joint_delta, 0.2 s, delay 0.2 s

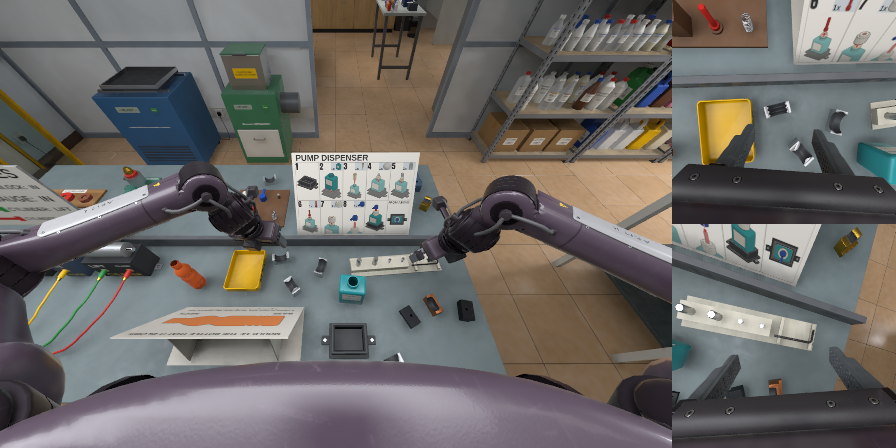R joints 56 68 -66 124 -79 -32 -64, 439 -267 176, 34 -5 -94, 35 -92 17, 110. L joints 68 56 -78 114 -75 -23 -45, 469 188 166, 26 -10 -96, -13 -99 7, 70. Torso joints 812. Base. Head 0 53. Camera 129 0 714, 59 0 -80, 0 -100 0

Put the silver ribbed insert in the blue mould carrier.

R498500502501500500501500 L460434462428517357654500 E500500
